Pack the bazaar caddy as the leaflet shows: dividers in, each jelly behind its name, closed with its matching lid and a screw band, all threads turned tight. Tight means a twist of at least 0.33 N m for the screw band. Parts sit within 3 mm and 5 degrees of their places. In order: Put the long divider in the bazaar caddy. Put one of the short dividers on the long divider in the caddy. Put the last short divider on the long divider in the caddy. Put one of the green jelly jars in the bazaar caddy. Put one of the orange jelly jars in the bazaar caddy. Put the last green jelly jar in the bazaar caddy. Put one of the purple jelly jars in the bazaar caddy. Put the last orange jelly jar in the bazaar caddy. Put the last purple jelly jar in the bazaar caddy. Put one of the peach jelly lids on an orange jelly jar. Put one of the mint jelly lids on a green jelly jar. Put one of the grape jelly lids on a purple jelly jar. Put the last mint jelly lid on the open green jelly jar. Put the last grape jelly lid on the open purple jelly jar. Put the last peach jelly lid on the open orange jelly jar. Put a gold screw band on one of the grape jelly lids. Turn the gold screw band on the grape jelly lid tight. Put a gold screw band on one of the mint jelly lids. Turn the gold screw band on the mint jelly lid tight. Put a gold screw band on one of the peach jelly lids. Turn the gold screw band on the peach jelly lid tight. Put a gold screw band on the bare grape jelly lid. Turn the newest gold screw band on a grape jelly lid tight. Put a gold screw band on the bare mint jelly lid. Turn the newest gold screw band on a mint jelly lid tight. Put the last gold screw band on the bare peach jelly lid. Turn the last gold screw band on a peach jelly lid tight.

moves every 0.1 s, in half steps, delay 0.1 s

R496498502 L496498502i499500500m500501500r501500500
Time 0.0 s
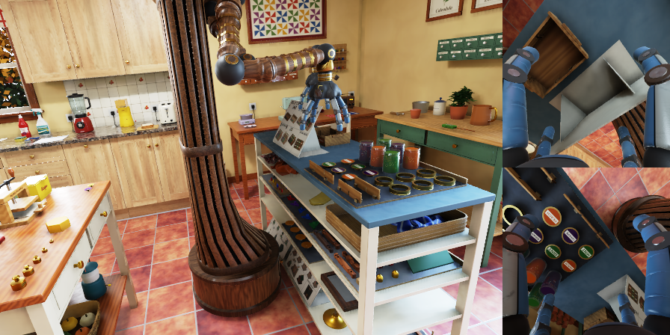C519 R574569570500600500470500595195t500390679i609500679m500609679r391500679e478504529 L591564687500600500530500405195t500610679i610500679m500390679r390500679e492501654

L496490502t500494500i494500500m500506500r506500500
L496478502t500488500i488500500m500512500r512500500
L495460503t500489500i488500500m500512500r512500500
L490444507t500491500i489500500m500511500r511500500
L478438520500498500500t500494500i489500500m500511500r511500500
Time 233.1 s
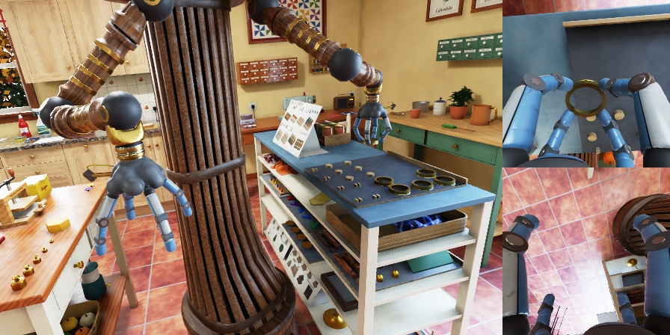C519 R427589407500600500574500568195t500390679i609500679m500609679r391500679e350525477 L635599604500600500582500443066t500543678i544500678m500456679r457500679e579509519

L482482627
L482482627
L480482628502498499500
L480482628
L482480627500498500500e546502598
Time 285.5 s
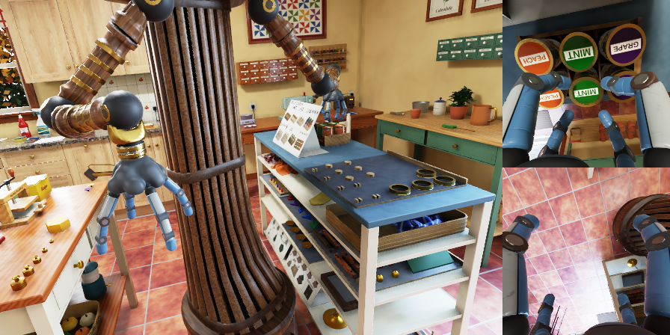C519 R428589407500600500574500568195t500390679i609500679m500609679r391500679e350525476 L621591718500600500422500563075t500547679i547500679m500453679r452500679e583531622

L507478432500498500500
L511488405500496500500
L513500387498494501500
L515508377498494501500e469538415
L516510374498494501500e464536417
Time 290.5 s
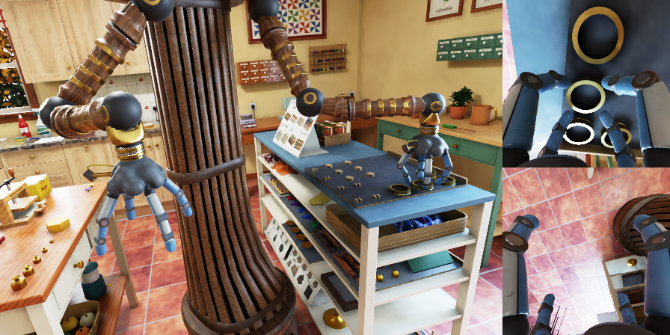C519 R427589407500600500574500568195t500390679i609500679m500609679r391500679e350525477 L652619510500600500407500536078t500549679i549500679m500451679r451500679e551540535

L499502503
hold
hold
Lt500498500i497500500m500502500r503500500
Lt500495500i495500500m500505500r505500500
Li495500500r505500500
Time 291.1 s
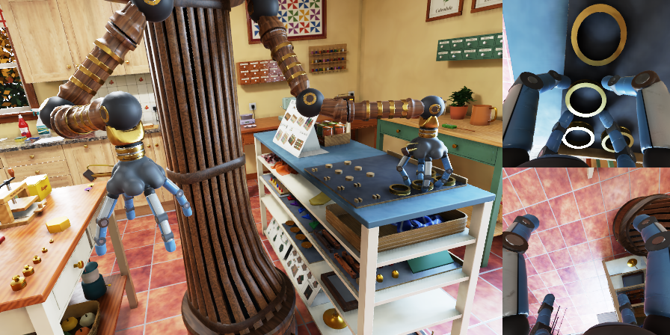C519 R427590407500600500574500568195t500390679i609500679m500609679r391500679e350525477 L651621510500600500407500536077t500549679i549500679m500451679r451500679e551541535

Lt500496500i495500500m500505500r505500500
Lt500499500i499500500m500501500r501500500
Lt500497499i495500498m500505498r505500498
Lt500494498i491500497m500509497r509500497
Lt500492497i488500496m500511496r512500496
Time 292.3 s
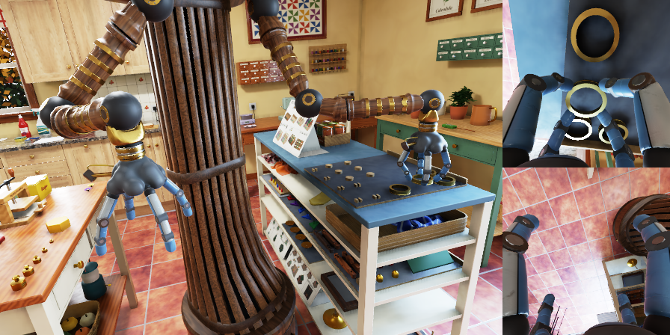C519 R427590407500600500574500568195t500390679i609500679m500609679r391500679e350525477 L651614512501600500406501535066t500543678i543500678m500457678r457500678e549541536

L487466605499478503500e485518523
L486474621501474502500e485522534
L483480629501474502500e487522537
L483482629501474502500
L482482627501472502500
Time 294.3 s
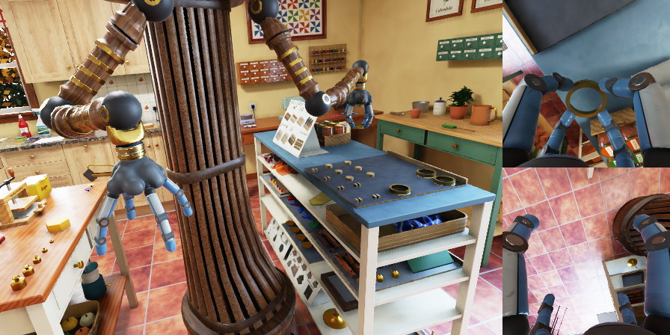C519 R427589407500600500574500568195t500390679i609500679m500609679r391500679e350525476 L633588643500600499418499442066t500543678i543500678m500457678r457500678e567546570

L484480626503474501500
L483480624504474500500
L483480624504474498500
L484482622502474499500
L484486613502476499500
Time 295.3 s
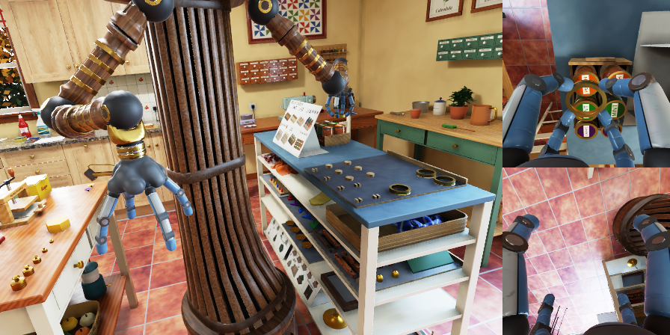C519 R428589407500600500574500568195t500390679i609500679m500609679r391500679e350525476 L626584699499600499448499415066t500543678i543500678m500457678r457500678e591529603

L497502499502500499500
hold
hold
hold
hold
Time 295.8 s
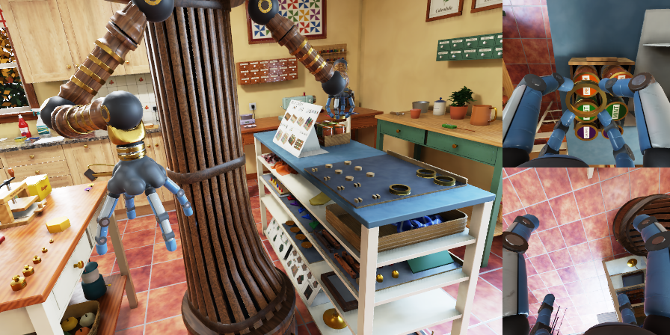C519 R428589407500600500574500568195t500390679i609500679m500609679r391500679e350525476 L626585699500600500448500415066t500543678i543500678m500457678r457500678e591530602

L499498498
L498498496
hold
hold
hold
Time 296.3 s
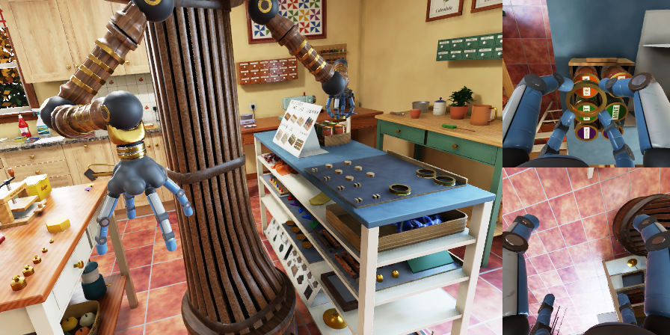C519 R428589407500600500574500568195t500390679i609500679m500609679r391500679e350525476 L626585698500600500448500415066t500543678i543500678m500457678r457500678e591530602

L496508502
L496520502
L498532501
L497540499
L497538499
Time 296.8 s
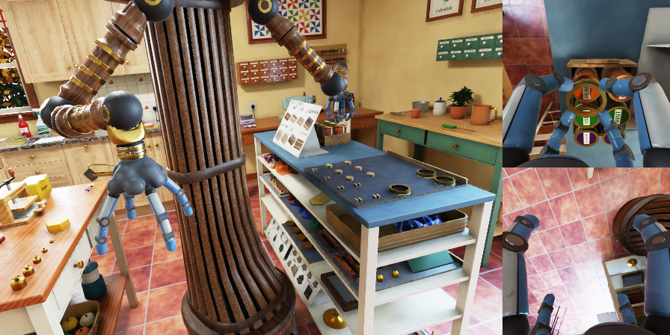C519 R428589407500600500574500568195t500390679i609500679m500609679r391500679e350525476 L626591698500600500448500415066t500543678i543500678m500457678r457500678e590531602

L496528500
L496520502
L498516501
L498510501
L498506501
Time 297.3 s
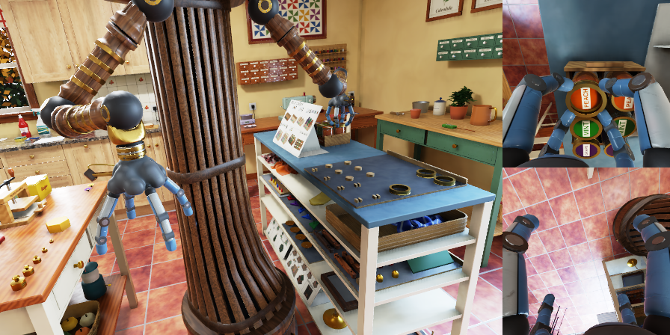C519 R428589407500600500574500568195t500390679i609500679m500609679r391500679e350525476 L626598698500600500448500415066t500543678i543500678m500457678r457500678e587533602

Li489501496m501509497
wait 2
Lt500497499i494501498m500505499r505500498
Lt500500501i500500501m499500500r501500500
Lt500501500i501500500m500499500r499500500
Lt500501500i501500500m500498500r498500500
Lt500502500i502500500m500498500r498500500
Lt500502500i502500500m500498500r498500500
hold
Lt500501500i502500500r498500500
Lt500501500m500499500
Lt500501500m500499500
Lt500501500i501500500r499500500
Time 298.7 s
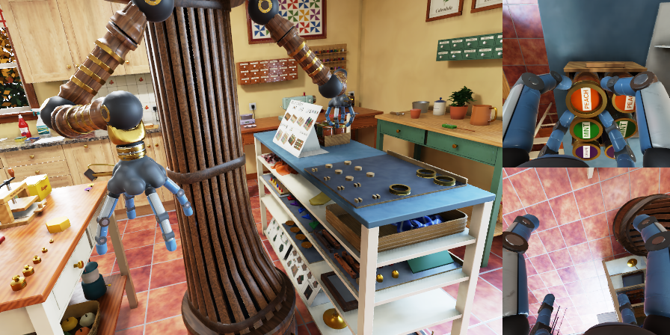C519 R428589407500600500574500568195t500390679i609500679m500609679r391500679e350525476 L626598698500600500448500415075t500547679i548500679m500453678r452500679e587533602

Lt500501500m500499500
L497494499
L497484499
L498476501
L498472501
L498478501
hold
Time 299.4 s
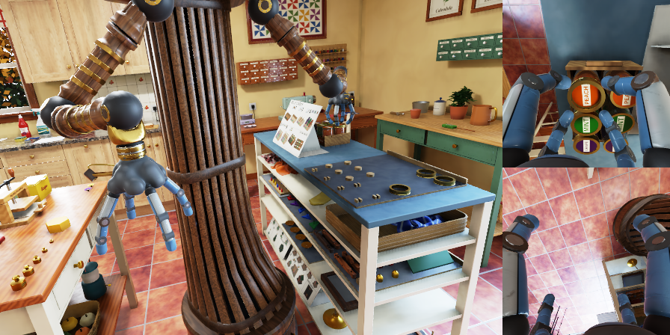C519 R428589407500600500574500568195t500390679i609500679m500609679r391500679e350525476 L626594698500600500448500415076t500548679i548500679m500452679r452500679e588532602

hold
hold
hold
L496496502500452500500t500497500i497500500m500502500r503500500e521482492
L495494503500408500500t500492500i491500500m500508500r508500500
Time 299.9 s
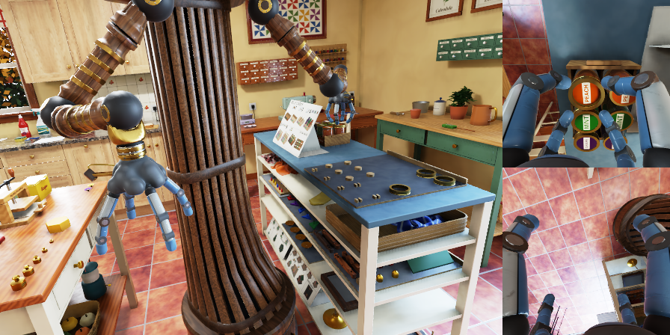C519 R428589407500600500574500568195t500390679i609500679m500609679r391500679e350525476 L626593698500600500452500412076t500548679i548500679m500452679r452500679e588532602

L498496501500396500500t500488500i488500500m500511500r512500500
L498498501500396500500t500490500i493500500m500511500r511500500
L498498501500398500500t500495498i491500497m500508497r508500497e536464487
L496498502500398500500t500499500i498500500m500501500r501500500
L498498501500398500500t500498499i496500499m500503499r504500499
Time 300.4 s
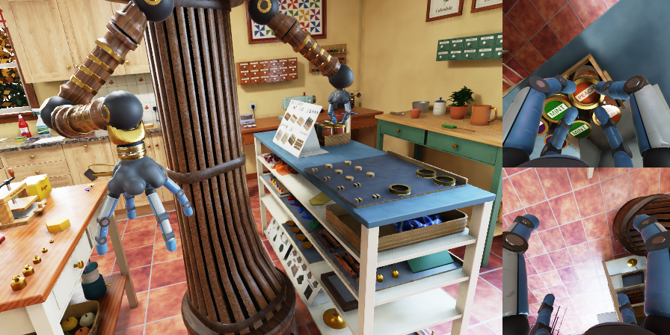C519 R428589407500600500574500568195t500390679i609500679m500609679r391500679e350525476 L626593699500600500548500412050t500535678i535500678m500465677r466500677e598523599

L498498501501400502500t500490497i488500495m500512496r513500495
L497498499501430502500t500501501i501500501m500498501r499500501
L497498499500472500500t500501501i500500501m500499501r499500501
L498506501t500505502i506500503m500494503r493500503
L496520502500502500500e497504499
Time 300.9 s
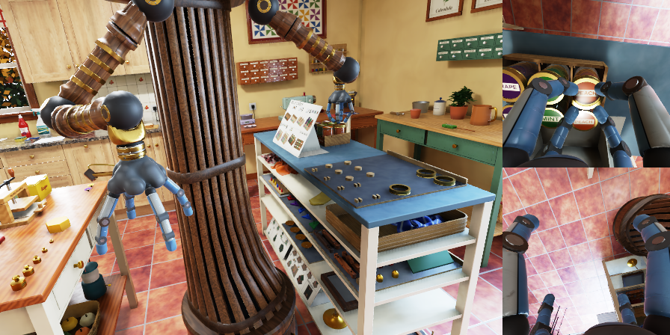C519 R428589407500600500574500568195t500390679i609500679m500609679r391500679e350525476 L626593698500600500590500456047t500533678i532500678m500467678r468500678e604516597

L496520500500532500500e489514501
L497510499500574500500e476528501
L497510499500600500500t500501501i502500501m501499501e468538502
L498510501500606500500r498500501
L498510501500604500500
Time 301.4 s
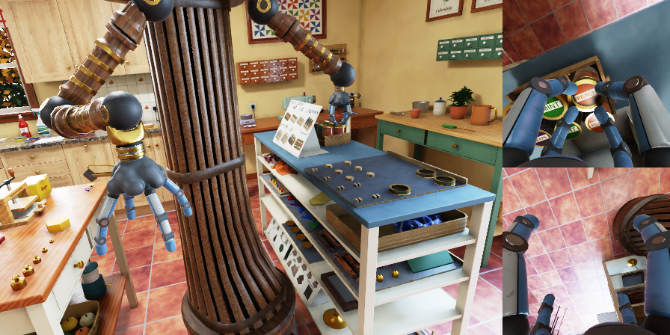C519 R427590407500600500574500568195t500390679i609500679m500609679r391500679e350525476 L626595699500600500552500415049t500534678i534500678m500466678r466500678e600521598

L496510502500604500500
L496510502498606501500t500502501i502501501m501499501r498500501
L496510502498606501500e466532512
L496510500500604500500i502501501r498500501e465530510
L496510500500604500500t500502501e461530512
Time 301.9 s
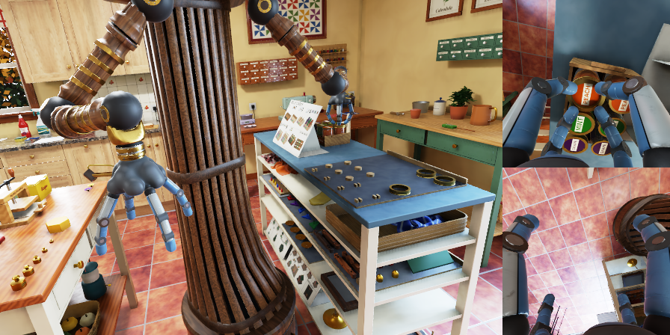C519 R427589407500600500574500568195t500390679i609500679m500609679r391500679e350525476 L626595699500600500457500410049t500534678i534500678m500466679r466500678e590530602

L496510500500604500500i502501501r498500501e463528516
L496512500500604500500t500503501
L496512500498606501500i503501501
L496510502498606501500t500503502r498500502
L496512500500604500500t500503502m501499501
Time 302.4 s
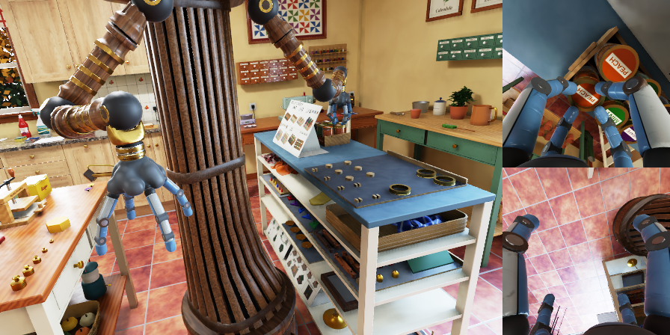C519 R427589407500600500574500568195t500390679i609500679m500609679r391500679e350525476 L626595698500600500401500487049t500534679i534500679m500466679r466500679e581537606

L496512500500604500500
L496512500498604501500r497500501e474514515
L496512502498604501500i502501501e476512514
L496512502500606500500t500503501e472514516
L495512503500604500500e472512516
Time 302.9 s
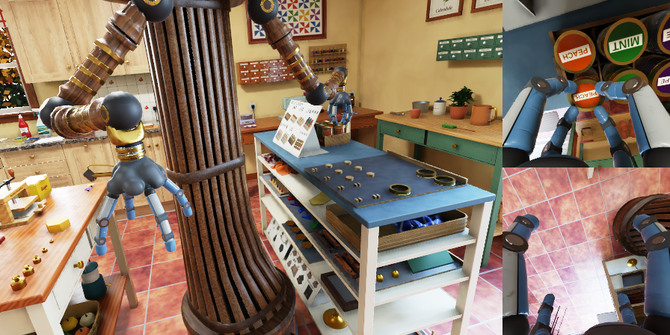C519 R427590407500600500574500568195t500390679i609500679m500609679r391500679e350525476 L626595698500600501435500576049t500534679i535500679m500466679r466500679e573541611

L495502503498572501500t500503501i501500501m501498501r497499501
L496490502498530501500t500500499
L500486500500476500500t500498499i499500500m500499500
L500490500500428500500m499501499r501500499
L497496499500404500500
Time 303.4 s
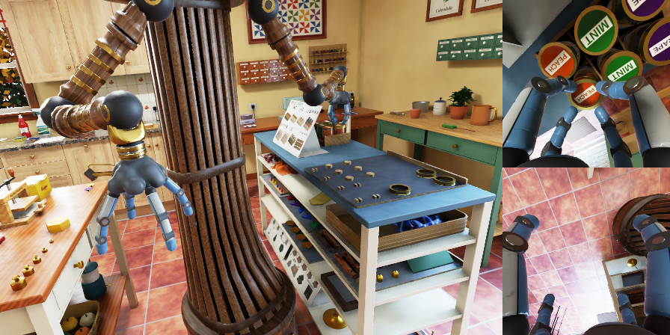C519 R428589407500600500574500568195t500390679i609500679m500609679r391500679e350525476 L626593699500600500455500589052t500536679i536500680m501464680r463499680e571542613

L497498499500398500500r502501499
L498498501500398500500e531486481
L498498501500400500500
L498498501500400500500
L498498501501400502500
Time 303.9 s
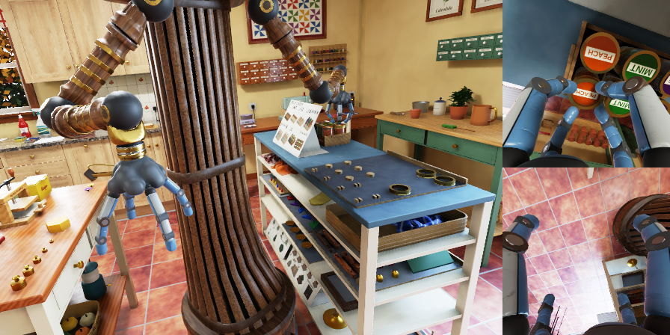C519 R428589407500600500574500568195t500390679i609500679m500609679r391500679e350525476 L626593698501600500401501513050t500535679i535500679m500465679r465500679e578539608

L496498502501398502500
L498498501500396500500e538474481
L498500501500394500500
L500498500500394500500
L498498501500394500500
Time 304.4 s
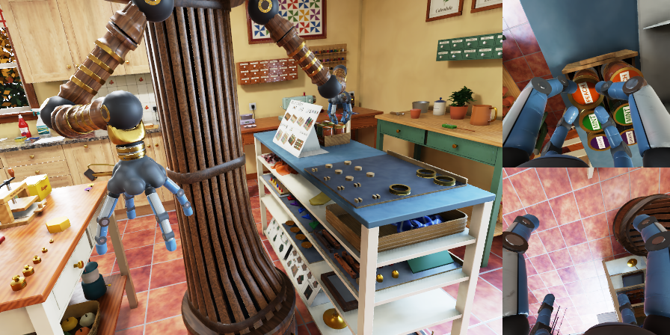C519 R428589407500600500574500568195t500390679i609500679m500609679r391500679e350525476 L626593698500600500436500423050t500535679i535500679m500465679r465500679e586533603

L498498501500394500500
L498498501500396500500e539466485
L497498499500398500500
L497498499500398500500
L496498502501398502500
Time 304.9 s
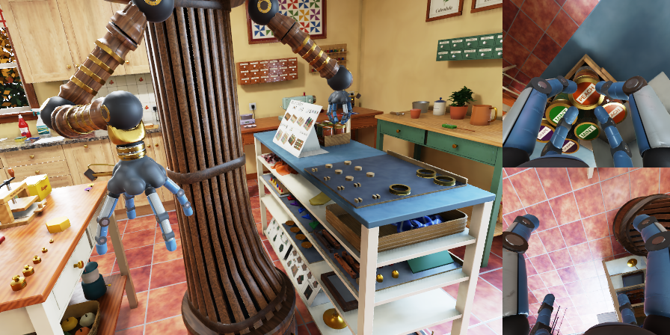C519 R428589407500600500574500568195t500390679i609500679m500609679r391500679e350525476 L626593698501600500531500405050t500535679i535500679m500465679r465500679e596525599

L498498501501400502500
L498498501500400500500e533458495
L498498501500398500500
L498498501500398500500
L497498499500400500500
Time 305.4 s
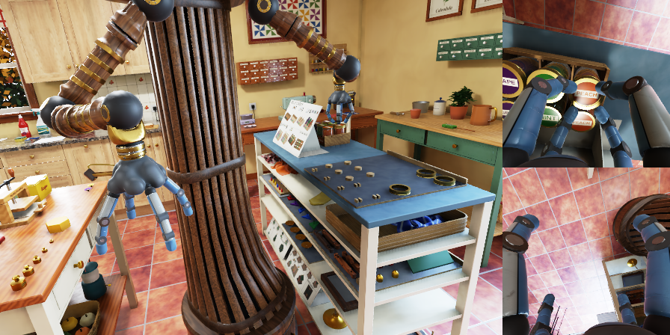C519 R428589407500600500574500568195t500390679i609500679m500609679r391500679e350525476 L626593699500600500596500473050t500535679i535500679m500465679r465500679e605514597

L498496501500400500500
L498496501501402502500
L498498501501434502500e518472500
L497498499500476500500
L497498499
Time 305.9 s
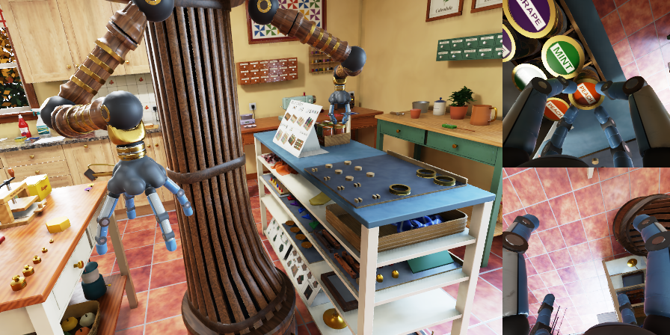C519 R428589407500600500574500568195t500390679i609500679m500609679r391500679e350525476 L626593699500600500587500549050t500535679i535500679m500465679r465500679e611505597

hold
hold
hold
L496498502
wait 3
L496512500
L496524500500506500500
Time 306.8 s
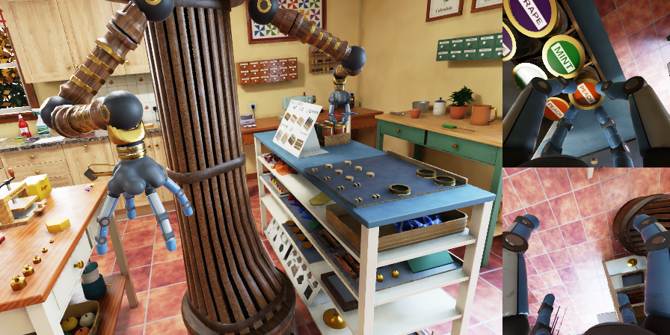C519 R428589407500600500574500568195t500390679i609500679m500609679r391500679e350525476 L626593699500600500587500549050t500535679i535500679m500465679r465500679e611505597

L496518502500542500500
L497512499500580500500
L497512499500598500500
L498512501498602501500i500499500e475538499
L497512499498604501500e475536503
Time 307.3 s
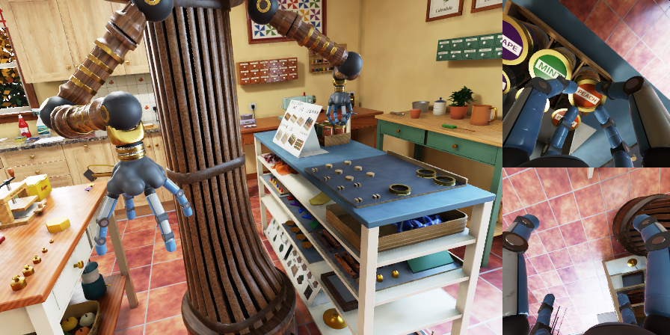C519 R427589407500600500574500568195t500390679i609500679m500609679r391500679e350525476 L626595699500600501600500501050t500535679i535501679m500465679r465501679e607512597

L496512500498604501500r500499501
L496512500498604501500m500500501
L496512500500604500500
L496512500500604500500
L496512500498604501500i499499500r498499501e466534508
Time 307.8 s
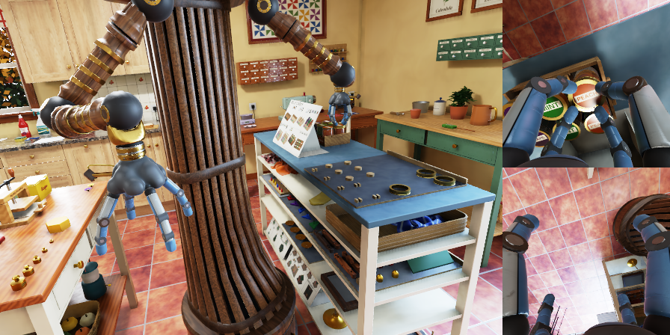C519 R428589407500600500574500568195t500390679i609500679m500609679r391500679e350525476 L626595699500600500555500417049t500534679i535500679m500466679r466500679e599522599

L496512500498604501500e467532510
L496512500500604500500i499500500e462534510
L494512501500604500500
L494512501498604501500i499501500r497499500
L495512503498604501500
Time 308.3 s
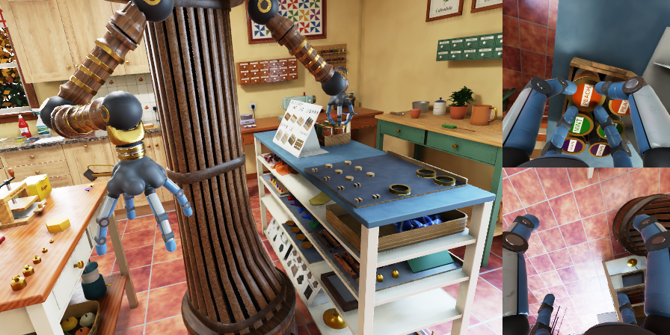C519 R428589407500600500574500568195t500390679i609500679m500609679r391500679e350525476 L626596698500600501461501408049t500534679i535499679m500465679r467500679e589531601

L494512501498604501500m499500500
L494512501498604501500t500502500r499500500e467524514
L496512500500604500500i500502500r501501500e469522515
L496512502500604500500t500502501e468520516
L495510503499598503500
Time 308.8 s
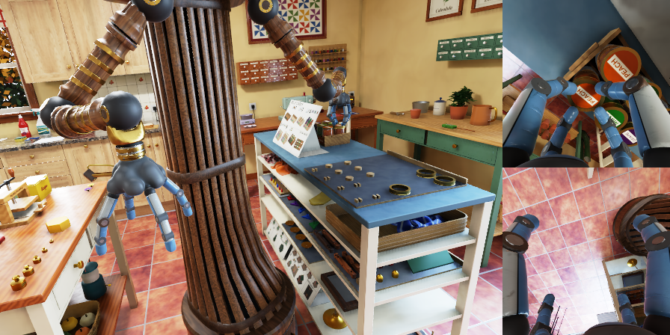C519 R427589407500600500574500568195t500390679i609500679m500609679r391500679e350525476 L626596698501600500402501483050t500534678i534499678m500465679r464500679e580538606

L494502501499564503500t500499500i497501499m500503499r503500499
L495494503500524500500t500496498i493500497m501508497r507500497
L498492501t500499500i501499500m502501500r500500501
Lt500501501r498500501
hold
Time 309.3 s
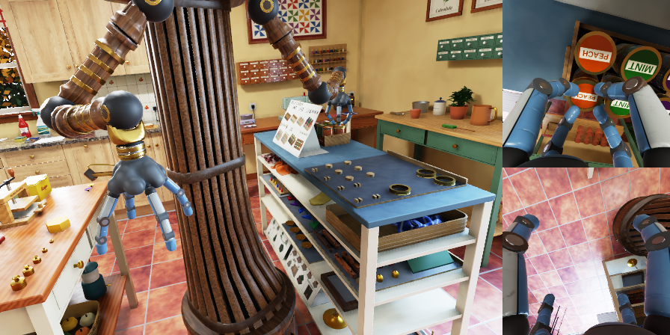C519 R428589407500600500574500568195t500390679i609500679m500609679r391500679e350525476 L625595699500600500405500531043t500532678i530500677m500469677r469500677e576540608

Li502500501m500498501
Lt500502500i503500501m500497500r498500500
L499498503t500508500i508500500m500492500r492500500
L501500502t500510500i510500500m500490500r490500500
hold
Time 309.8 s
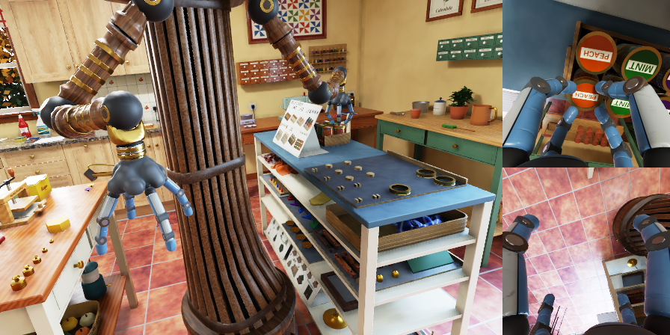C519 R428589407500600500574500568195t500390679i609500679m500609679r391500679e350525476 L626595699500600500405500531054t500537679i537500679m500463679r463500679e576540608

L500502500
L498506501
L498510501
L496508502
hold
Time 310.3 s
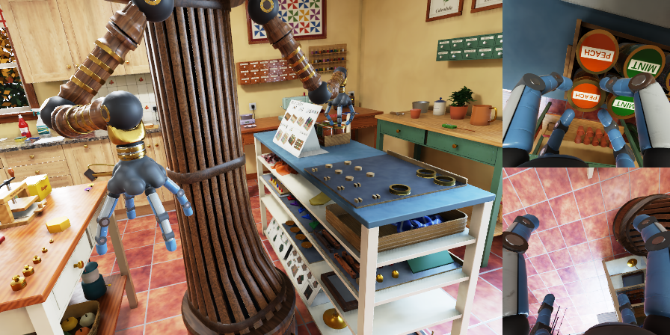C519 R428589407500600500574500568195t500390679i609500679m500609679r391500679e350525476 L626597698500600500405500531069t500545679i545500679m500456679r455500679e576540608

hold
hold
Lt500494500i495500500m500505500r505500500
hold
Lt500494500m500505500
Lt500498499i499500500m500502500r501500500
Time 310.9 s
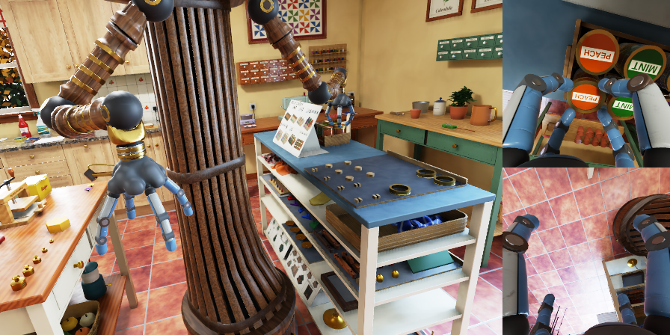C519 R428589407500600500574500568195t500390679i609500679m500609679r391500679e351525476 L626597699500600500405500531064t500541680i543500679m500458679r458500679e576540608

Lt500493497i492500497m500509496r507500497
Lt500494497
Lt500494498i492500497m500508497r507500498
Lt500496499i493500498m500507498r506500498
L498506501500502500500t500496499i492500498m500508498r508500498
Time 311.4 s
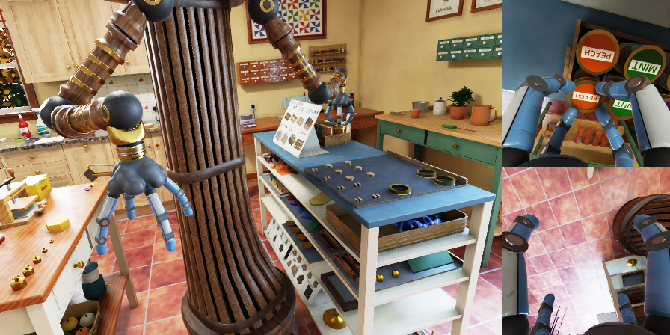C519 R428589407500600500574500568195t500390679i609500679m500609679r391500679e350525476 L626597698500600500405500531054t500535677i539500678m500462678r462500678e576540608

L496514502500506500500i491500497m500509497r509500497
L496522502500516500500t500494498i490500496m500510496r510499496
L496532500500534500500i489500496m500511496r511499496
L496536500498546501500t500493498i487500496m500513496r513499496
L497536499498550501500t500492497i486500496m500514495r514499495
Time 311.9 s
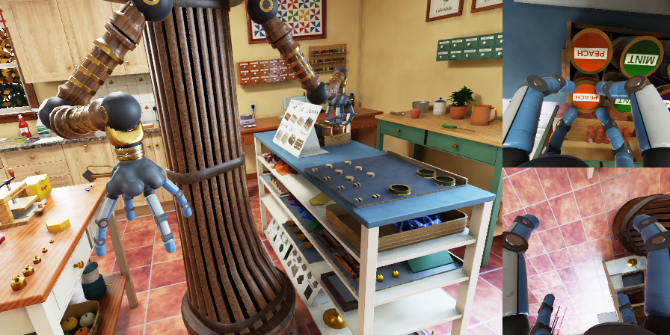C519 R427590406500600501574500568195t500390679i609500679m500609679r391500679e351525476 L626597698500600501412500548053t500535677i538499677m499462677r462501678e575540609

L499536498498542501500i486501495m501515495r515499495
L497536499498526501500t500491497i485501495m502516494r516499494
Lt500490496i484501494m502517494r518498493
L497536504498496501500t500489496i483501494m503518493r519498493
L497530504496490502500t500488495i482501493m503519492r520498492
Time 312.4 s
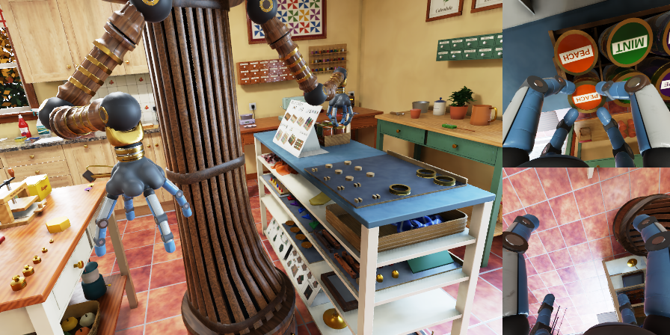C519 R427590406500600500574500568195t500390679i609500679m500609679r391500679e351525476 L626597698501600501426500567053t500535677i537499677m497463677r461502678e572542610

L497522504496492502500t500487495i480501493m502520492r521498492
L497516504498496501500i479501492m501521491r522499491
hold
Lt500488495i480500492m500520492r520499492
Li481500492m500519492r519499492
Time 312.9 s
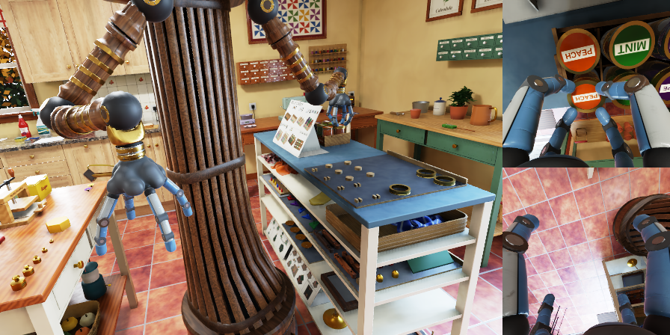C519 R427590407500600500574500568195t500390679i609500679m500609679r391500679e350525476 L626597698500600500422500563053t500535677i538500678m500463678r462501678e573541611

Lt500489496i482500493m500518493r518499493
L496520502t500490496r517499493
L496530502500502500500i483500493m500517493
L497534499500508500500i483500494
L496536497498516501500r516499494
L499536498498518501500r517499493
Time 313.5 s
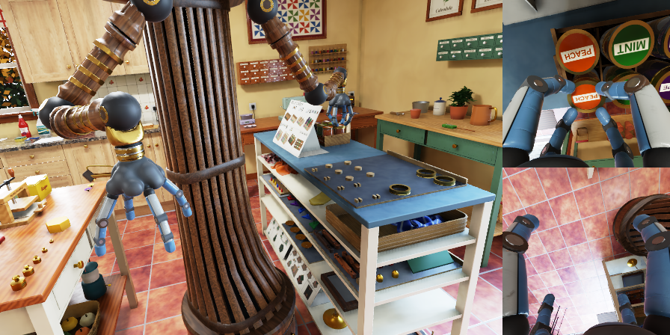C519 R427590406500600501574500568195t500390679i609500679m500609679r391500679e351525476 L626597698501600501424500565053t500535677i538499677m499463677r462501678e573541611

L499536498498514501500i484502494m503518493r519498493
L498536501
L497536504496496502500
L498530505496490502500
L498522505498494501500t500489496i483502494m503518493
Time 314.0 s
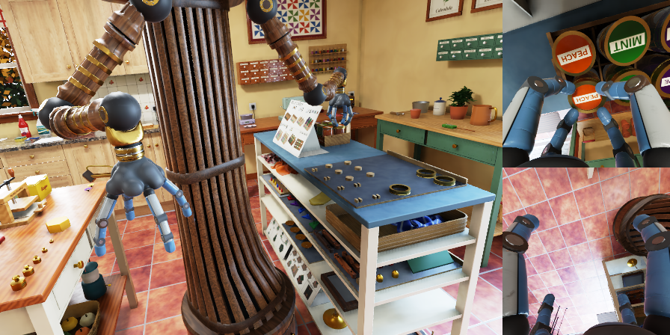C519 R427590406500600500574500568195t500390679i609500679m500609679r391500679e351525476 L626597698501600501428500569053t500535677i537498677m497463677r461502678e572542611

L497516504498498501500
hold
hold
Lt500490496i484501494m501516494r517499494
hold
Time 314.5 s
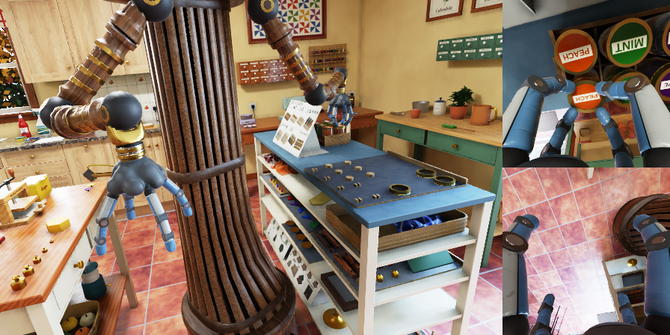C519 R427589407500600500574500568195t500390679i609500679m500609679r391500679e350525476 L626597698500600500426500567053t500535678i538499678m499463678r462501678e573542611

L496520502t500492496i485501494m501515494r515499494
L496530502500502500500i486501495e497502495
L496536500498508501500t500492497m501514495r514499495e496504495
L497536499498516501500t500490496i484501494m501516493r517499493
L499536498499520503500t500488495i481501493m502519492r520498492
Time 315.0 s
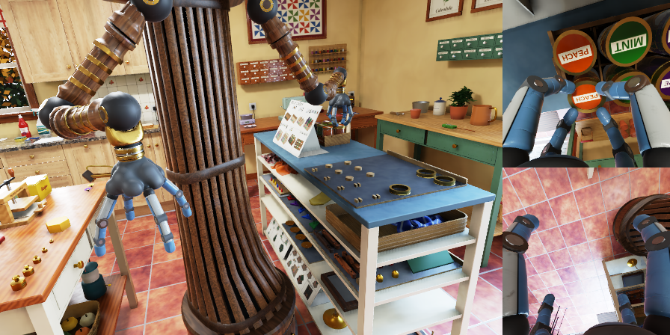C519 R427590406500600501574500568195t500390679i609500679m500609679r391500679e351525476 L626597698501600501428500570053t500535677i537499677m497463677r461502678e573541610

L499536498499516503500m503520492r521498492
L498536501t500487495i481502492m504520492r523497491
L497534504496496502500
L497530504496490502500
L497522504496494502500
